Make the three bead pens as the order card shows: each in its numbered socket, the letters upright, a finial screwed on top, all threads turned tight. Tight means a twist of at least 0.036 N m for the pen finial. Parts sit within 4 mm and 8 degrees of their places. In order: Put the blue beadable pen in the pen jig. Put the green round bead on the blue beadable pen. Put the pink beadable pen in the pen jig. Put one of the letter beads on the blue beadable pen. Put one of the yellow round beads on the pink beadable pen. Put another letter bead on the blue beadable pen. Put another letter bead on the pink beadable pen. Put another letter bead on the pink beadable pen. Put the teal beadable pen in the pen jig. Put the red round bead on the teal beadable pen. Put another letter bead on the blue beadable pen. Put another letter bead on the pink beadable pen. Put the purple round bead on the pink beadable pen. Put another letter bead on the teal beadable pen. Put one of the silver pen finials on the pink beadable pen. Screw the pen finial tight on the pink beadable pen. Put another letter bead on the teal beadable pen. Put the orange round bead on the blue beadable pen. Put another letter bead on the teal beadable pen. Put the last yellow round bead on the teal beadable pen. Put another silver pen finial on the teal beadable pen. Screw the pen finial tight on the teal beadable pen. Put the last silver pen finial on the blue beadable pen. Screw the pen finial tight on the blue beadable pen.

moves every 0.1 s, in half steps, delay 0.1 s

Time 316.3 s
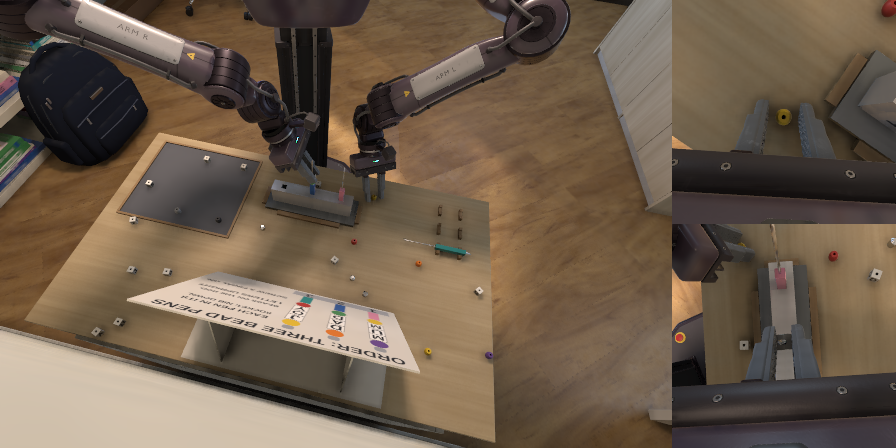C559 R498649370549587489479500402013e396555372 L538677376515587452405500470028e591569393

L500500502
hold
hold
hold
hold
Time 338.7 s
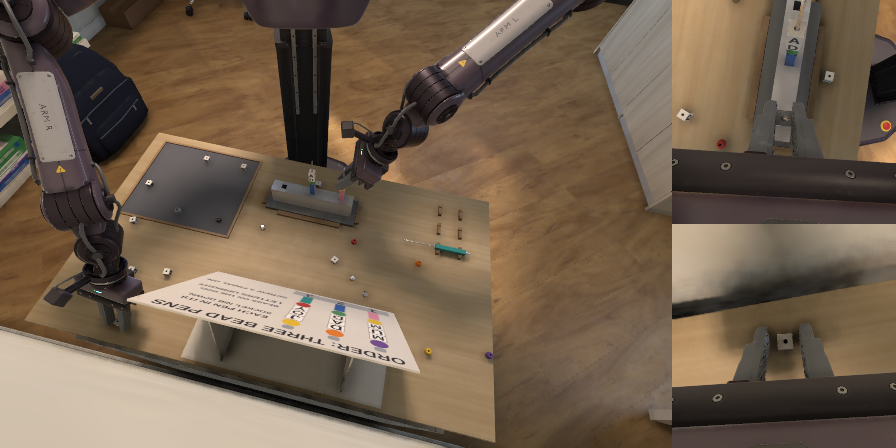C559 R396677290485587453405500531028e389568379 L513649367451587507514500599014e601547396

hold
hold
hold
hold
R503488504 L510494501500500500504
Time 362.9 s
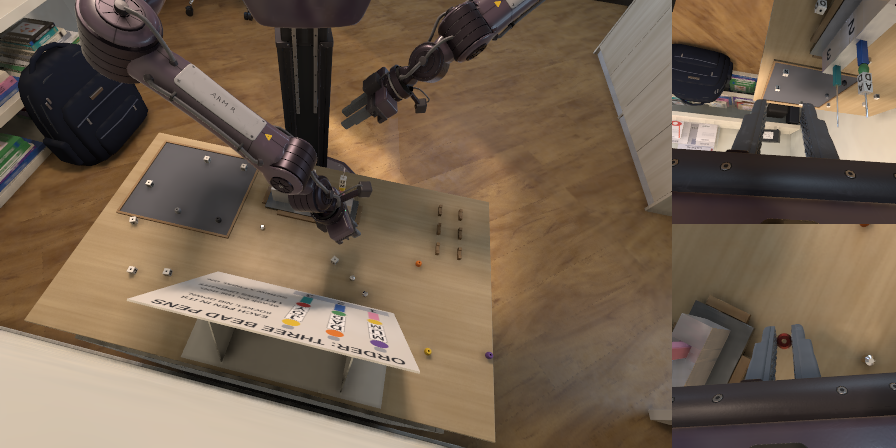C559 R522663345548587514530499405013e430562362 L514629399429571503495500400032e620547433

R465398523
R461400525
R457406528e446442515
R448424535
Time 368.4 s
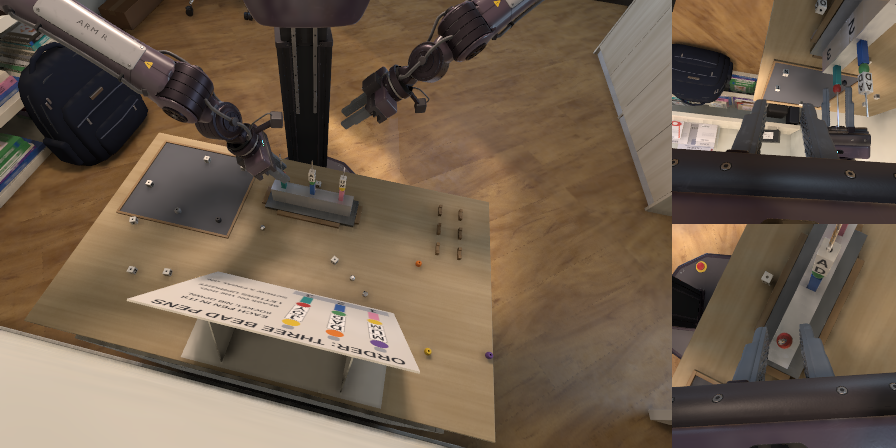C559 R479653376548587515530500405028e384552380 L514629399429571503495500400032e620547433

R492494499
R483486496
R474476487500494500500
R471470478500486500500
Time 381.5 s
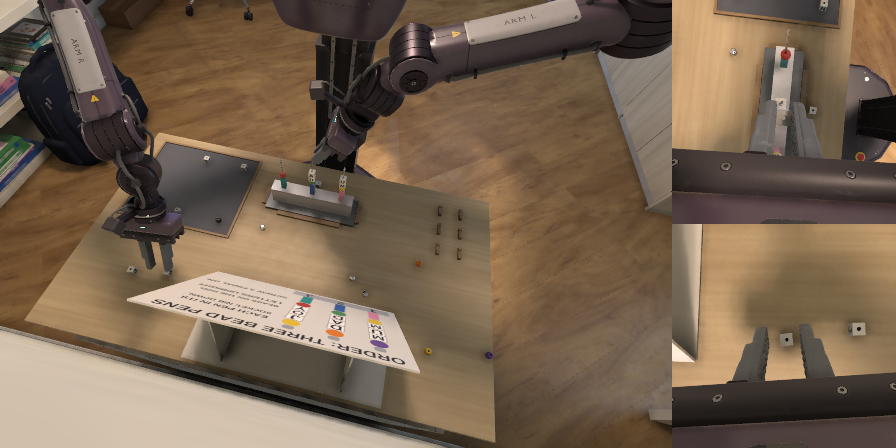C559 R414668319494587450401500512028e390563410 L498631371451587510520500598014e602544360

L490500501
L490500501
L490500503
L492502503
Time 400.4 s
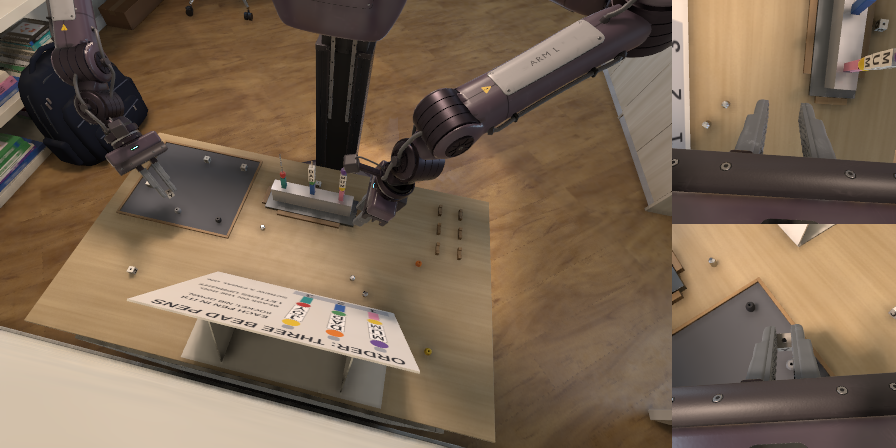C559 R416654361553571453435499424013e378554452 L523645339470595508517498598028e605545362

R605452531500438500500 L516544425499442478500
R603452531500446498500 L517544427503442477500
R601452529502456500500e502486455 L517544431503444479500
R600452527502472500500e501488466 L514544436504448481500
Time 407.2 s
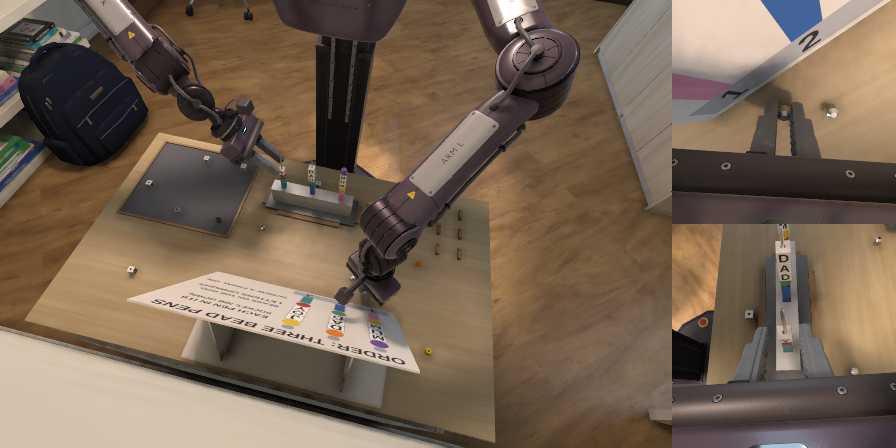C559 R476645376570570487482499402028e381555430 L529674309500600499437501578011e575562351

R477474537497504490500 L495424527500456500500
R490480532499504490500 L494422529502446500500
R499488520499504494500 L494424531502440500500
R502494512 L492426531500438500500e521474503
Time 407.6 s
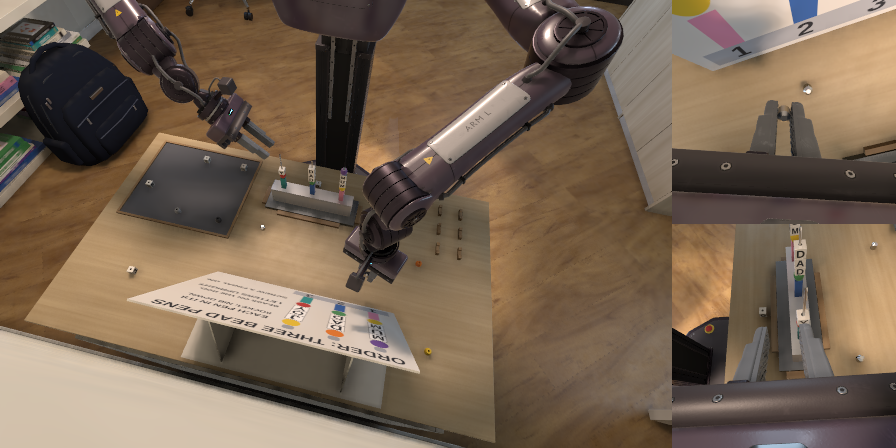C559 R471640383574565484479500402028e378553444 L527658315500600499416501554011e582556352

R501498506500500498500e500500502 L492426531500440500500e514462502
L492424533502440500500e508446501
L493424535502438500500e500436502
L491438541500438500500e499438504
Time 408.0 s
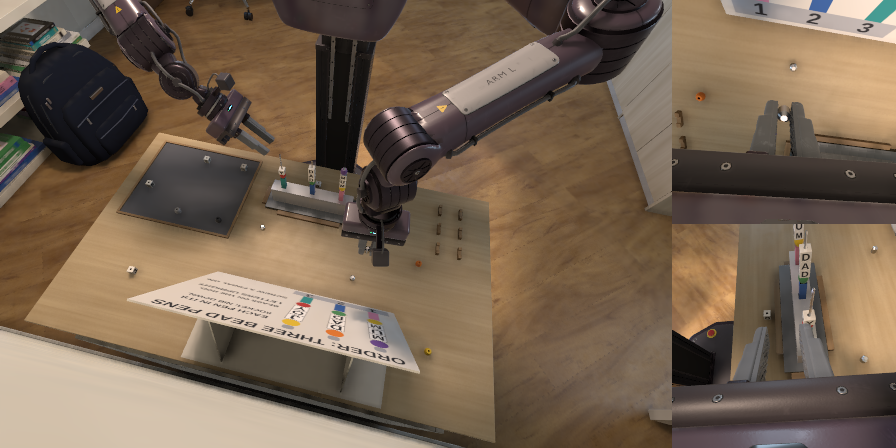C559 R471639384575564483478500402028e378553446 L525641321500600499400500510011e587547353

L488448548500438500500e497440506
L486464558502438500500e493454505
L483480569502438500500e490466503
L480492575500438500500e490486499
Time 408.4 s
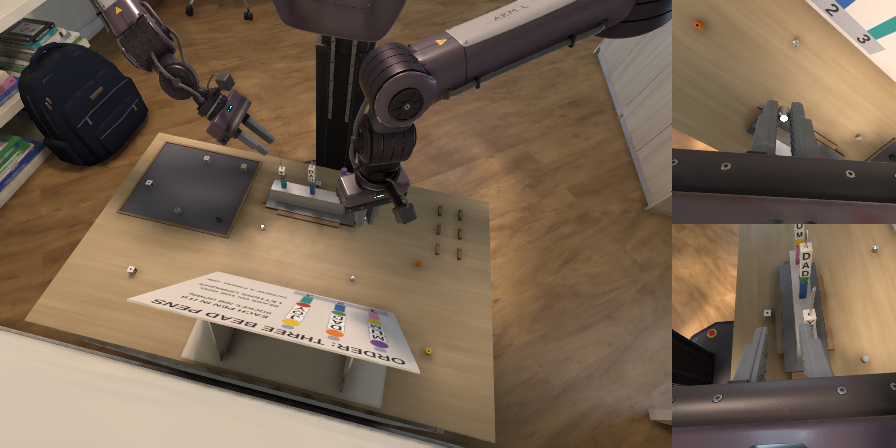C559 R471639385575564483478500402028e378553446 L522630332500600500407500463011e588534354

L478498580500438500500e492498497
L479500582500438500500e483490496
L478498580500440500500e479490495
L480500579502442500500e477506491
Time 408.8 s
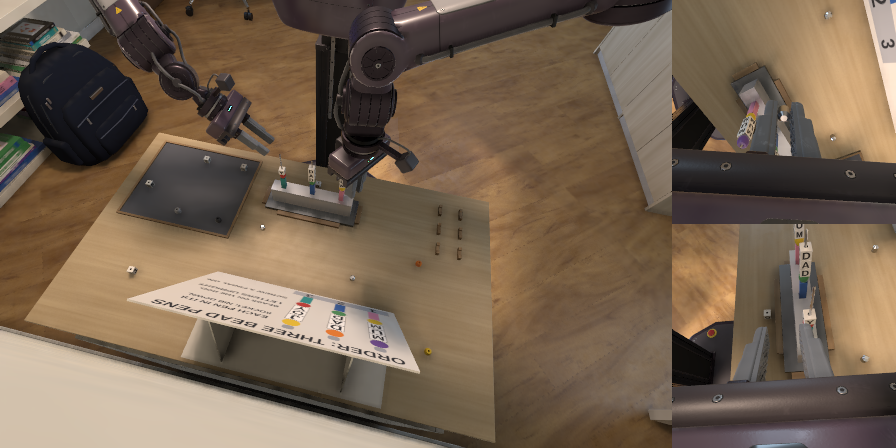C559 R471639385575564483478500402028e378553446 L517629349500600499434500425011e585531354

L481504573502444500500e474514489
L486510558500454500500e474516489
L489514542500468500500e477502493
L495514525500482502500e482492498
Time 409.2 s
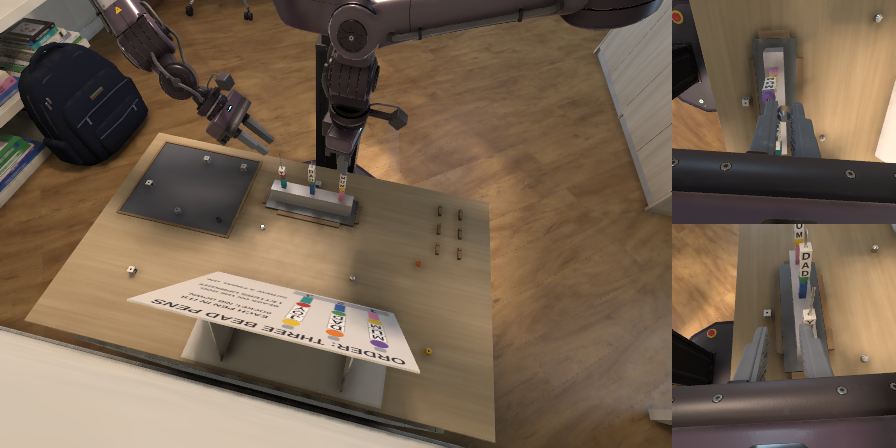C559 R471639385575564483478500402028e378553446 L513630364501600500469500405011e579533352

L502510512500492500500e490492499
L503504504e494496499
L502502502
hold
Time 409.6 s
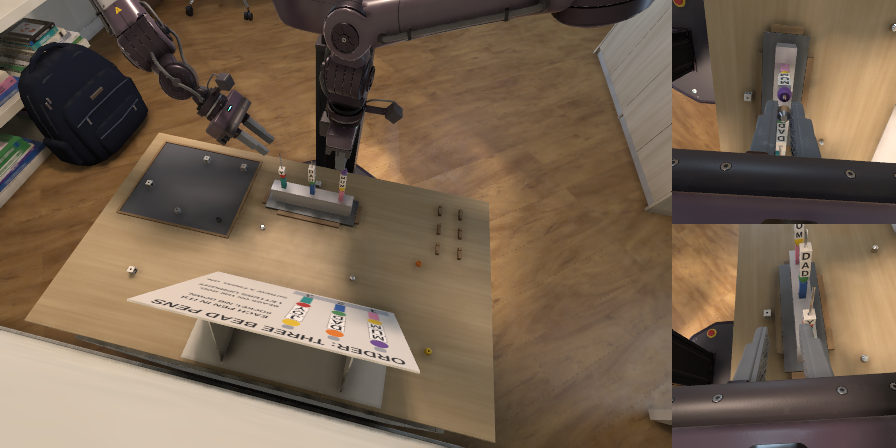C559 R471639385575564483478500402028e378553446 L512632367501600500478500403011e576532352

hold
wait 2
L504500501
L508500499500498502500
L512500498
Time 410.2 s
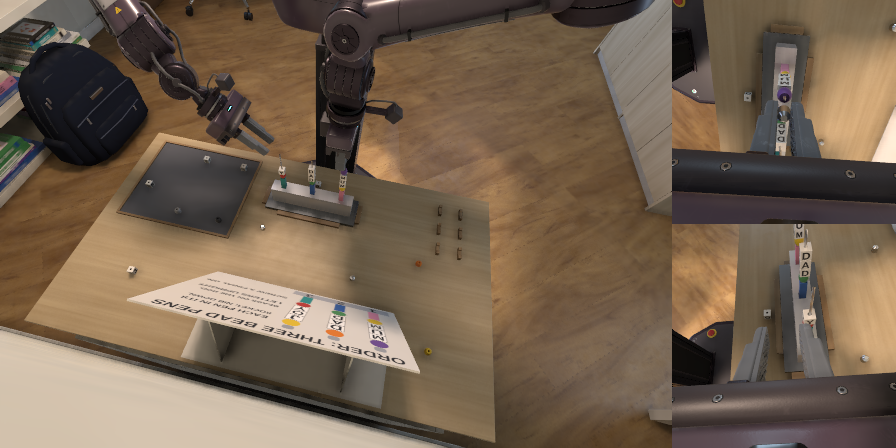C559 R471639385575564483478500402028e378553446 L512633367500600500478500403011e576532352

L512502500
L510504501
L506506501
L504508501
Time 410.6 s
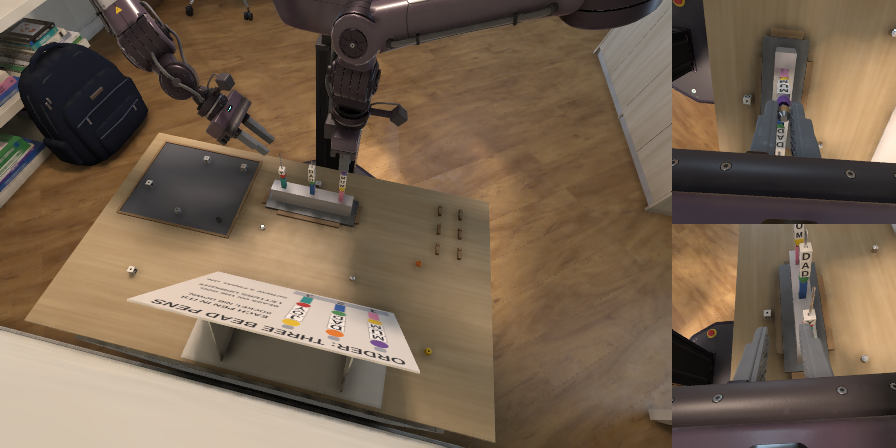C559 R471639385575564483478500402028e378553446 L514633367500600500478500402011e579532352

L502510502
L502508502
hold
L502500502
hold
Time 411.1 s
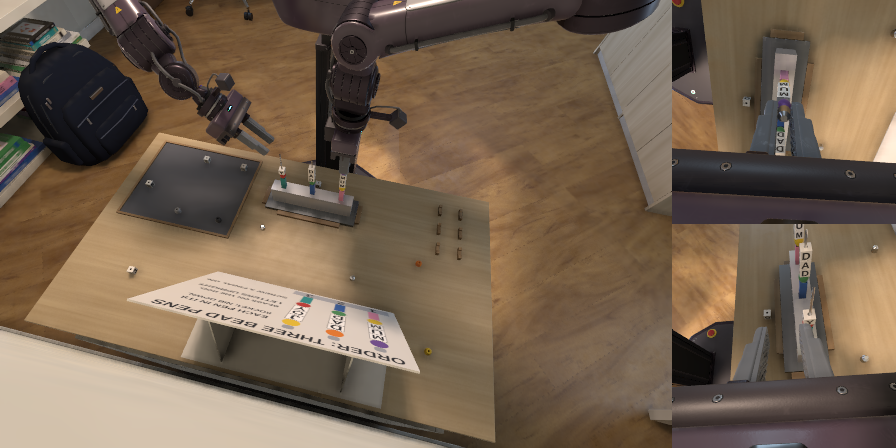C559 R471639385575564483478500402028e378553446 L514635367500600500478500402011e579533352

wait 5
L502500500500508500500
L502500500500544500500
L502500500500584500500
L502500502500602500500e490482501
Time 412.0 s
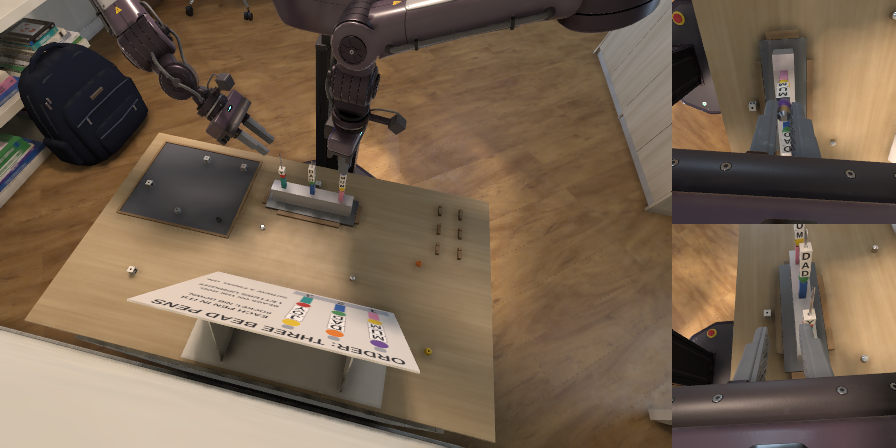C559 R471639385575564483478500402028e378553446 L514635366500600500456500410011e579533352

L502500502498606500500
L502500502498606500500e490478503
L502500502500606500500
L502500502500606500500
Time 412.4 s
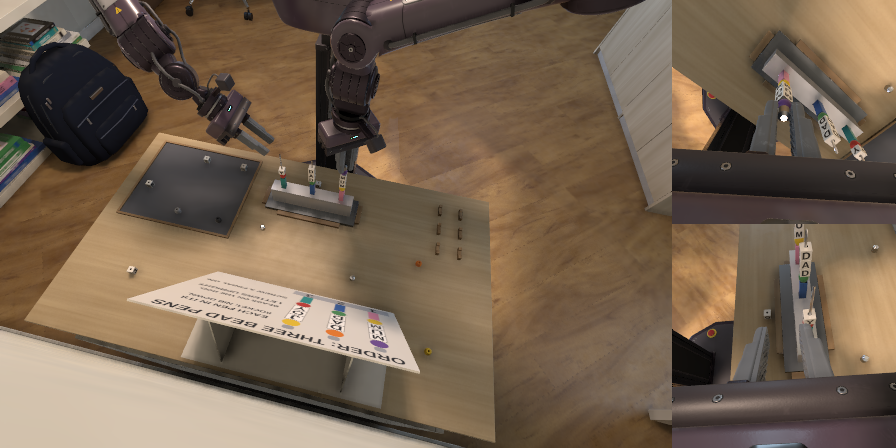C559 R471639385575564483478500402028e378553446 L514635367500600500405500470011e576529353

L502500502500606502500e491478505
L502500502500606502500
L502498502500606500500
L502498502500604500500e487478506
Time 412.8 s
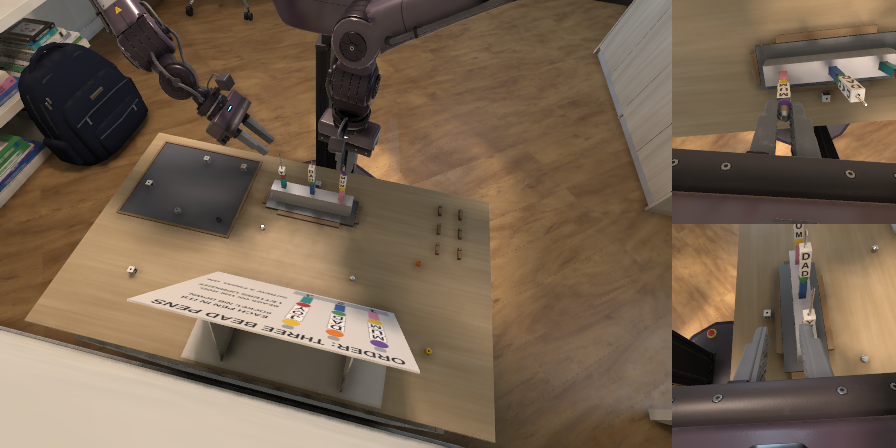C559 R471639385575564483478500402028e378553446 L514635367500600500413500548011e574524354

L502500502500604500500
L502500502500606500500
L502498502500606500500e485478508
L502498500500604500500
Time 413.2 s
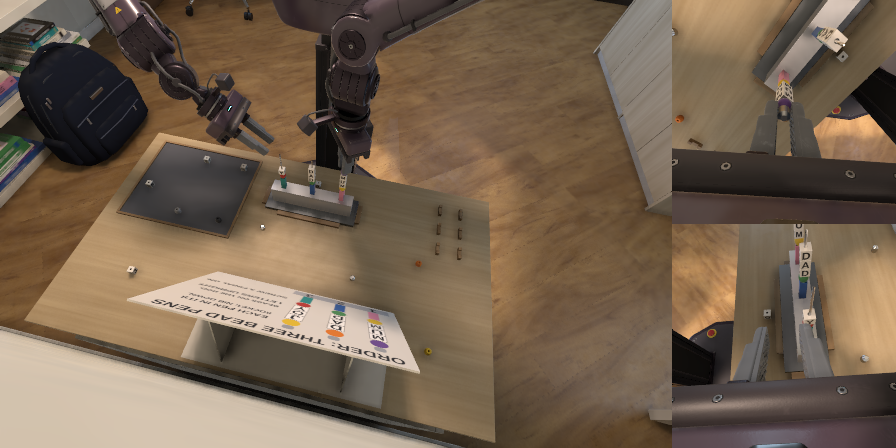C559 R471639385575564483478500402028e378553446 L514635367500600500475500597011e572520355

L502500500500606500500
L502500502500606500500e496494501
L502498502500606500500
L502498500500604500500e502504498
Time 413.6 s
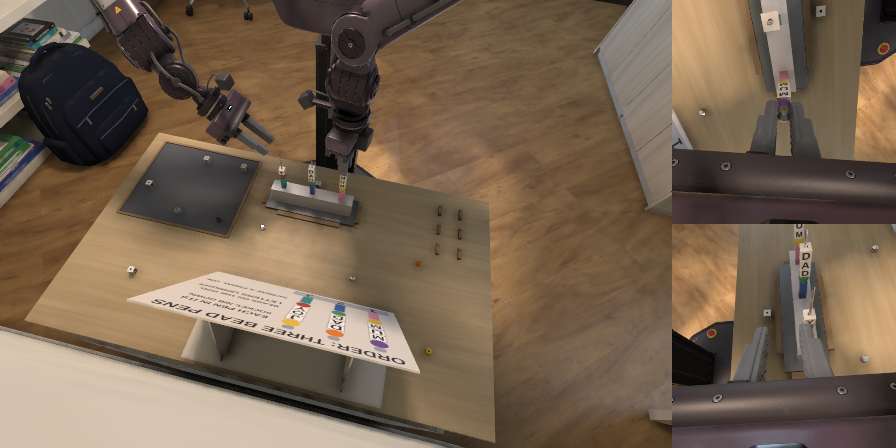C559 R471639385575564483478500402028e378553446 L514635367500600500552500585011e569516356

L502500502500604500500
L502500502500606500500
L502498502500600500500
L502498502500560500500
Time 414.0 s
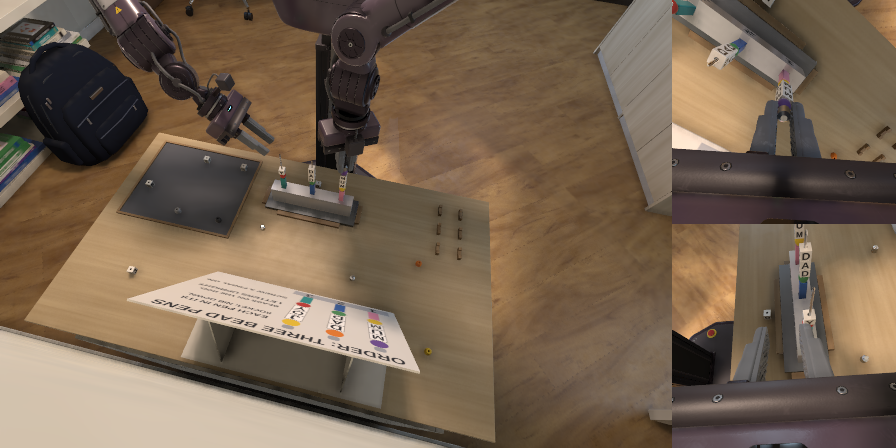C559 R471639385575564483478500402028e378553446 L514635367500600500598500522011e568515357

L502500502500520500500
hold
hold
L502498500500500500510
L502498502500500500509
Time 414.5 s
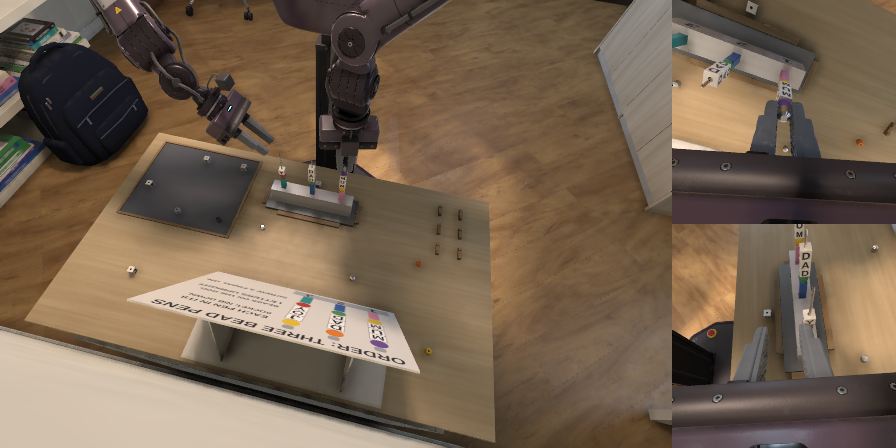C559 R471639385575564483478500402028e378553446 L514635367500600500600500504011e567513357

hold
hold
hold
hold
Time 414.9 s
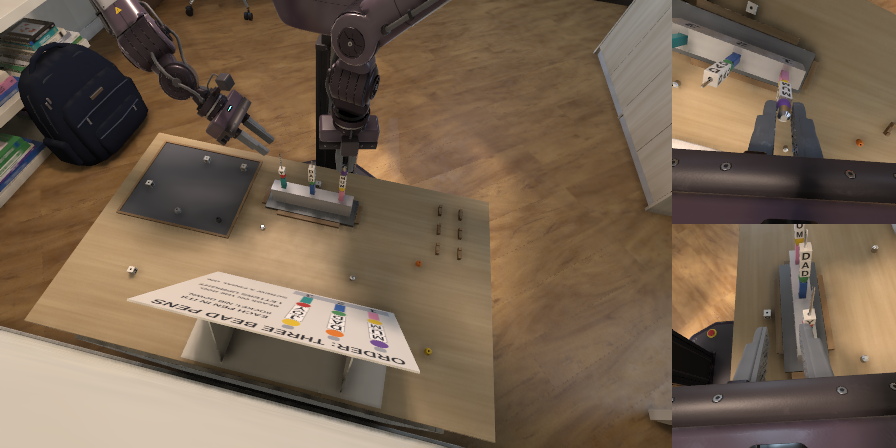C559 R471639385575564483478500402028e378553446 L514635367500600500600500504020e567513357

L502500500500494500500
L502500500500456500500
L502500502500416500500
L502500502500400500500
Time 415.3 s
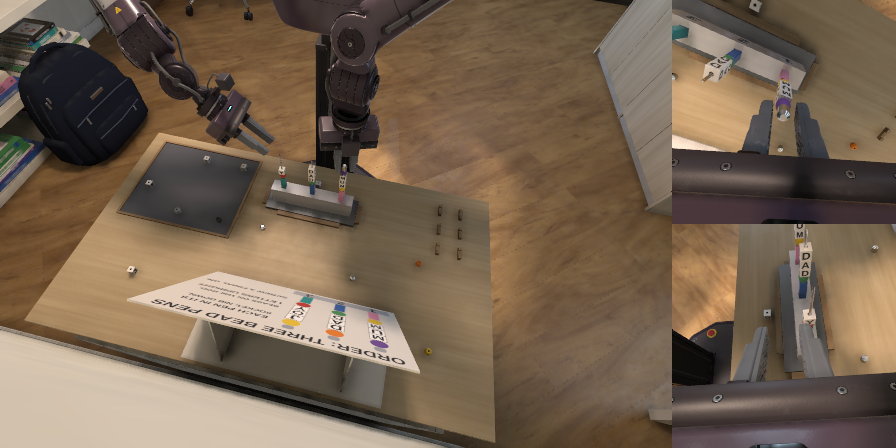C559 R471639385575564483478500402028e378553446 L514635366501600500598499518020e568514357

L502498502498396500500
L502498502498396500500
L502500502500396500500
L502500502500396500500e511518494
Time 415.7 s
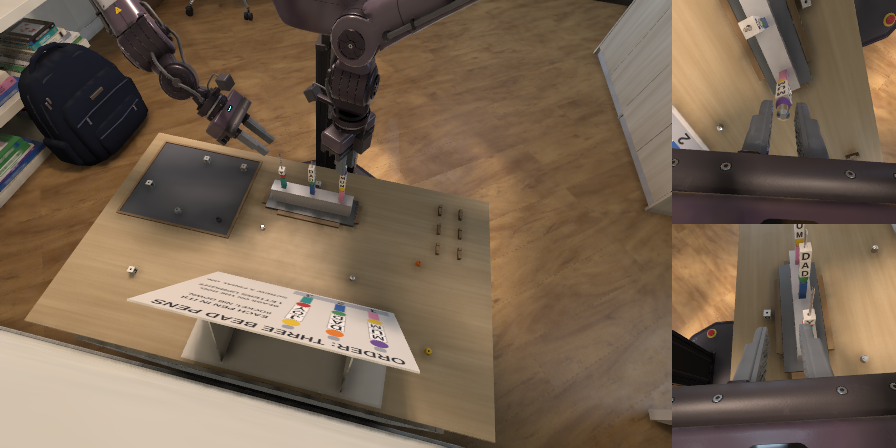C559 R471639385575564483478500402028e378553446 L514635367500600500557500582020e572520355

L502500502500398500500
L502498502500398500500
L502498502498396500500
L502500502498396500500
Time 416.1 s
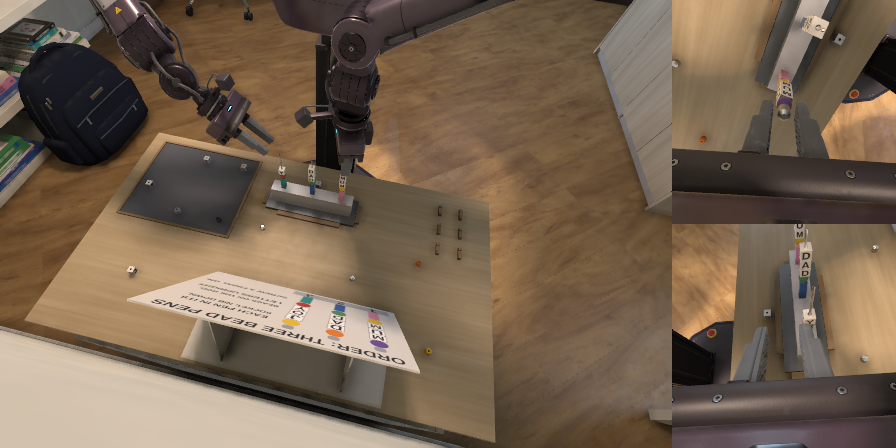C559 R471639385575564483478500402028e378553446 L514635366500600501482499598020e575524354

L502500502500396500500e507520495
L502500502500396500500
L502500502500396500500
L502500502500396500500e506520497
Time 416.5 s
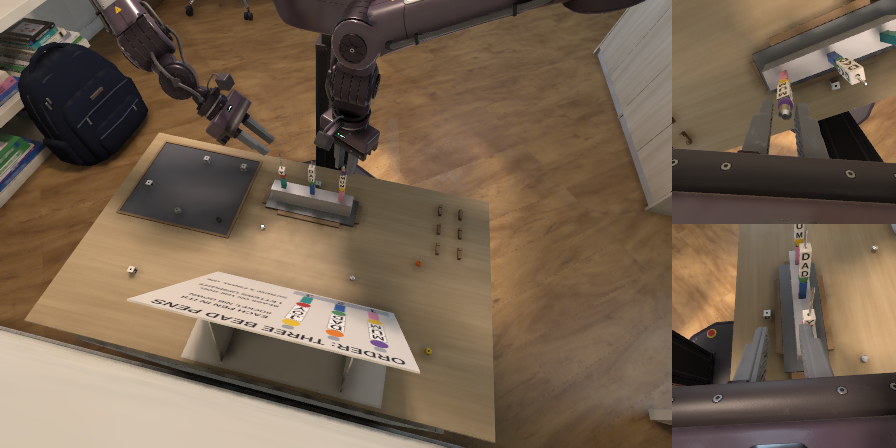C559 R471639385575564483478500402028e378553446 L514635366500600500417500556020e577529353

L502498502500396500500
L500498502498396500500
L502500502500396500500e502514500
L502500502500396500500
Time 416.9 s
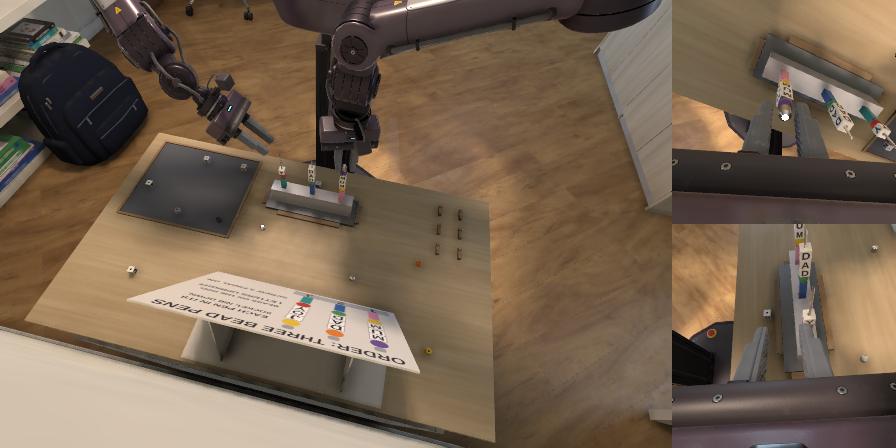C559 R471639385575564483478500402028e378553446 L514635367500600500402500479020e579534352

L502498502500396498500
L502498502500398500500
L502500500500396500500
L502500502500396500500e496498501
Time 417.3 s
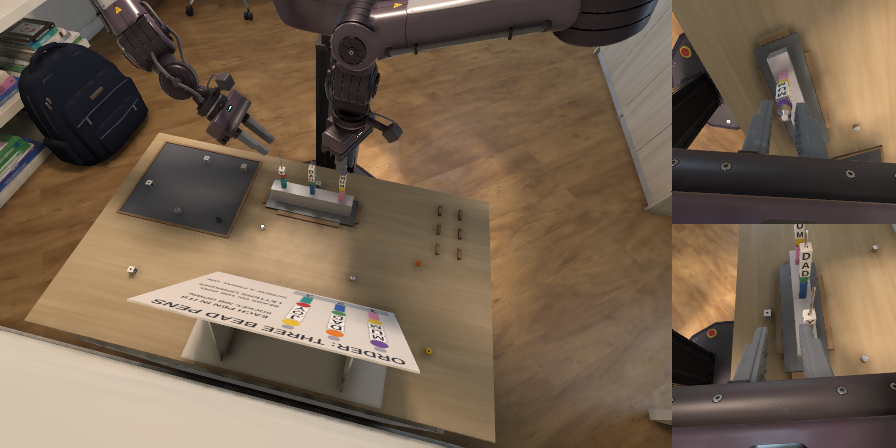C559 R471639385575564483478500402028e378553446 L514635366500600500446500416020e580537352

L502500502500396500500e492484501
L502498502500398500500
L500498502500396500500
L502500502500396500500e504516499
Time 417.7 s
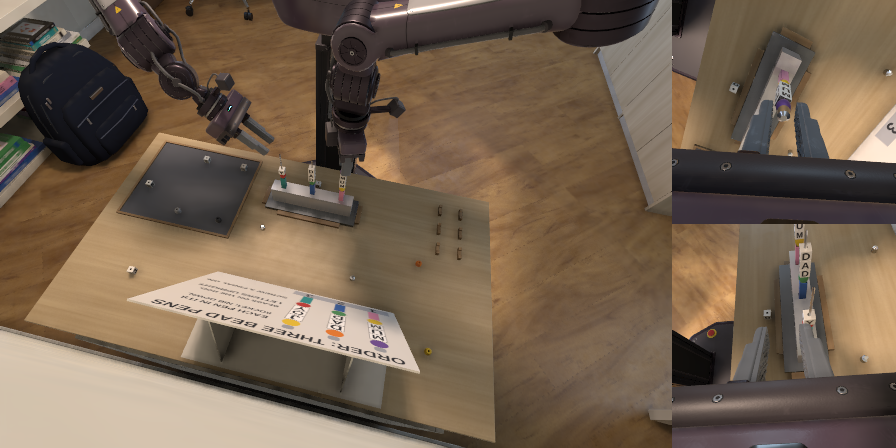C559 R471639385575564483478500402028e378553446 L514635366500600500522500403020e580537352

L502500502500404500500
L502498502500442500500
L502498502500480500500
hold
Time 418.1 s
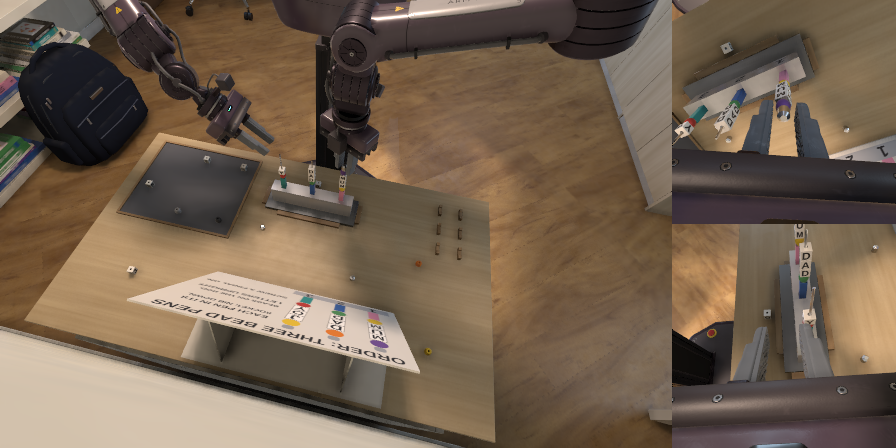C559 R471639385575564483478500402028e378554447 L514635367500600500577500436020e581540352

L502500502500500500480
hold
hold
hold
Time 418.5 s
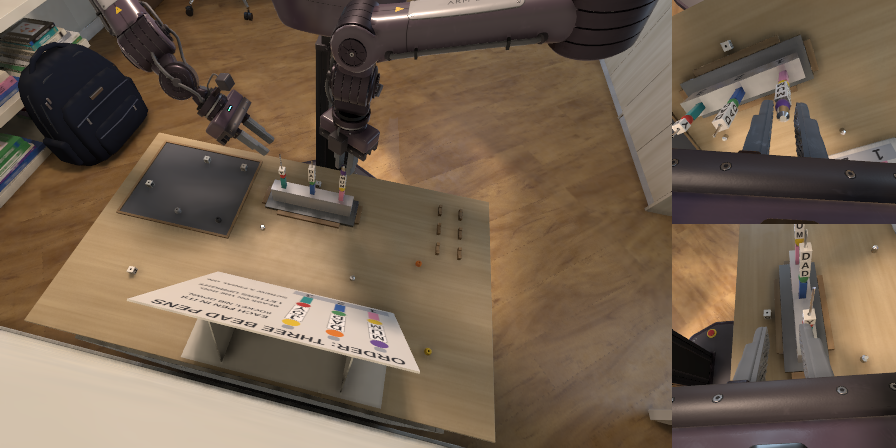C559 R471639385575564483478500402028e378554446 L514635367500600500578500437013e581541352

hold
hold
L500498502500508500500
L500498502500544500500
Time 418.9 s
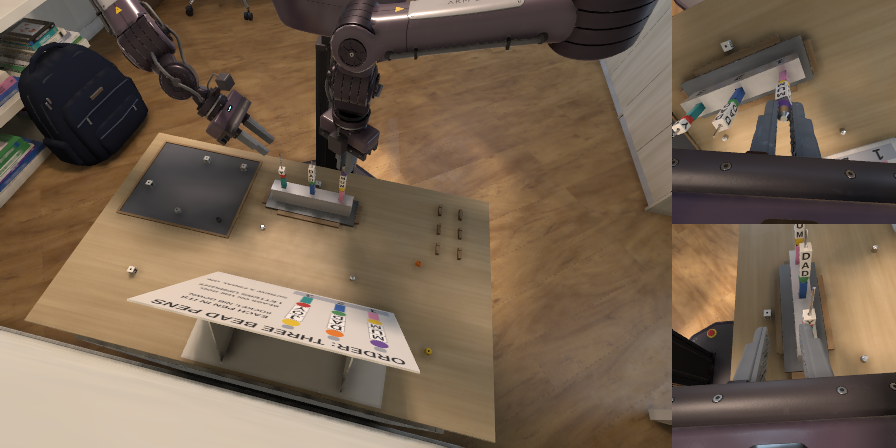C559 R471639385575564483478500402028e378554446 L514635367500600500577500437011e581541351

L502498502500582500500e496484499
L502500502500600502500
L502500500500604502500
L502500502500604500500e494482501
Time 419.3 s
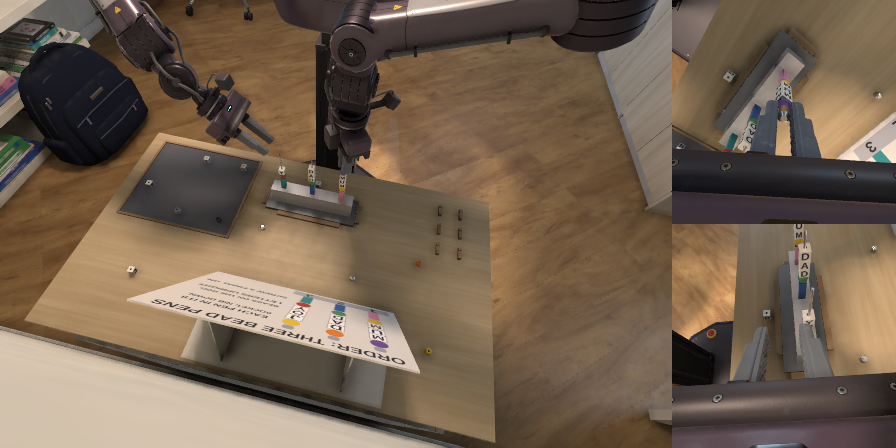C559 R471639385575564483478500402028e378552446 L514635366500600500526500403011e580538351

L502498502500604500500
L502498502500604500500
L502498502500604500500e492478503
L502498502500604502500
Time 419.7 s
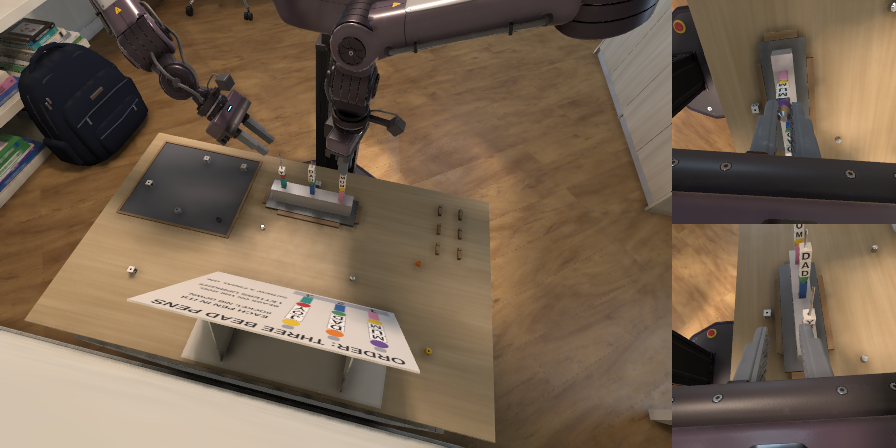C559 R471639385575564483478500402028e378553446 L514635366500600500449500414011e579535352

L502498502500602502500
L502500502500602500500e490480501
L502500502500604500500
L502498502500604500500
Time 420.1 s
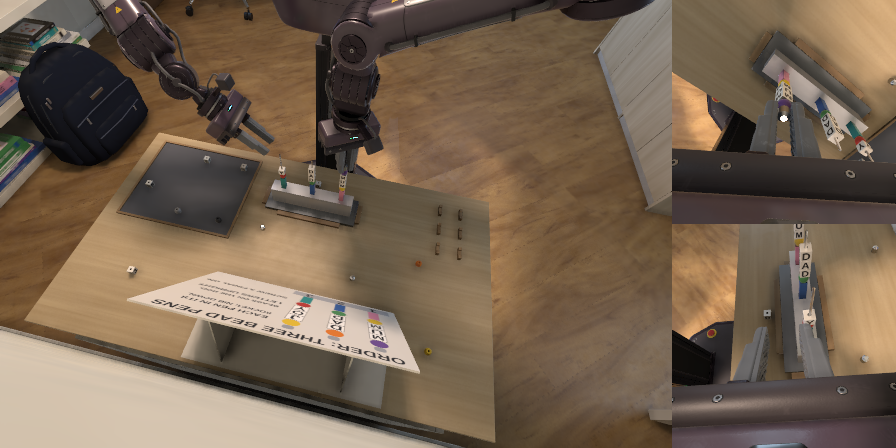C559 R471639385575564483478500402028e378553446 L514635367500600500403500476011e577530352

L502498502500604500500e490482503
L502498502500604502500
L502498502500604502500e489474508
L502500502500604500500
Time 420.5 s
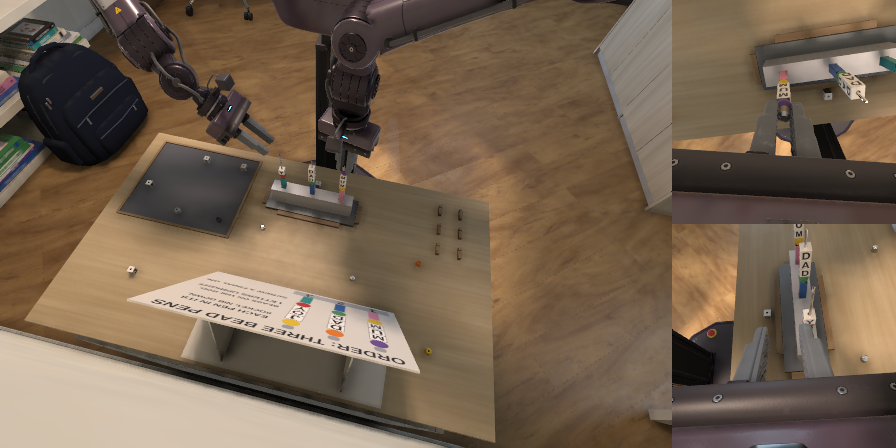C559 R471639385575564483478500402028e378553446 L514635367500600500415500553011e575526353

L502500502500602500500
L502498502500602500500
L502498502500604500500e487478506
L502498502500604502500
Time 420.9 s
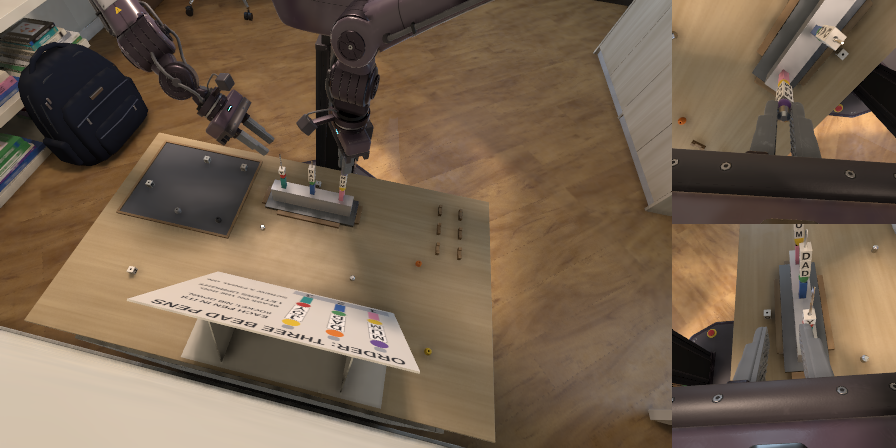C559 R471639385575564483478500402028e378553446 L514635367500600500478500597011e572521354

L502498502500604500500
L502498500500604500500e481476509
L502500500500604500500e490488503
L502500502500604500500e500502498
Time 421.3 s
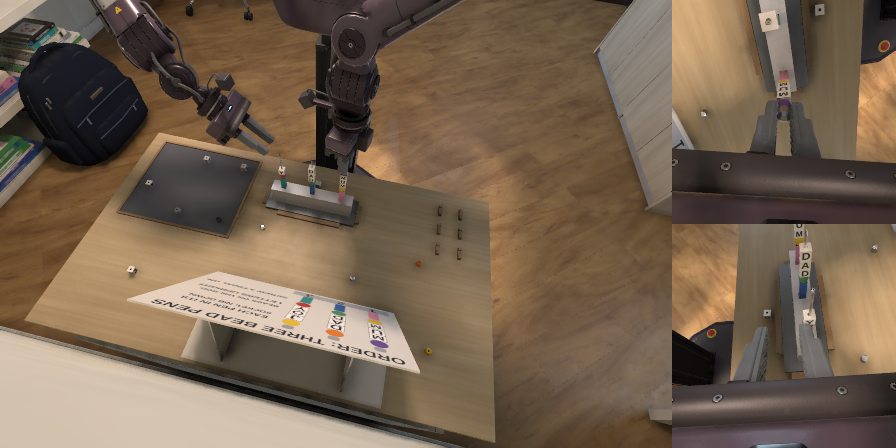C559 R471639385575564483478500402028e378553446 L514635366500600500554500584011e569516356

L502500502500604500500
L502498502500602500500
L502498502500596500500
L502498502500560500500
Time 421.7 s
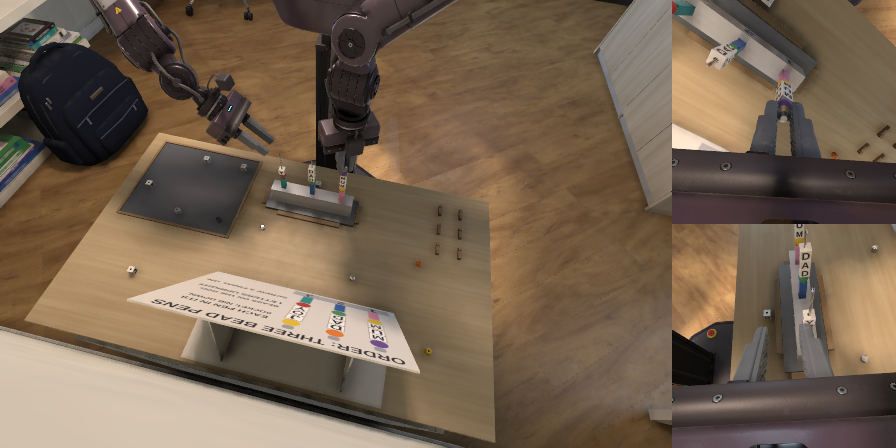C559 R471639385575564483478500402028e378553446 L514635367500600500598500521011e568514357

L502498502500520500500
hold
hold
L502500502500500500510
L502500502500500500509
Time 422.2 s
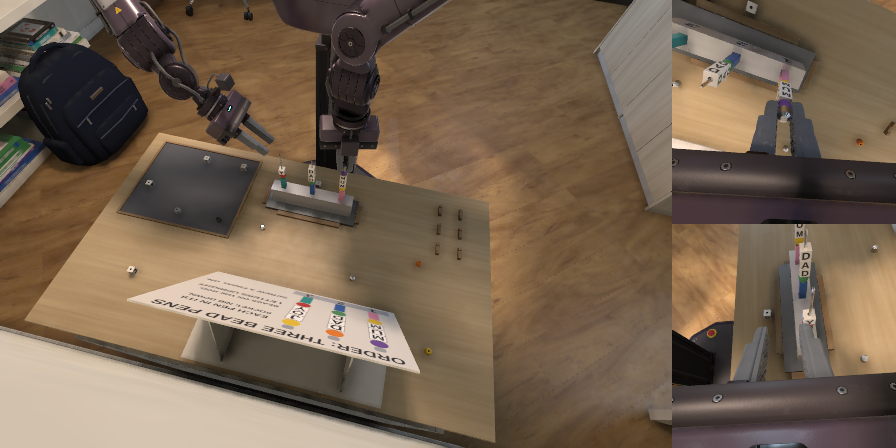C559 R471639385575564483478500402028e378553446 L514635367500600500600500504011e567513358

hold
hold
L502498502500492500500
L502498502500456500500
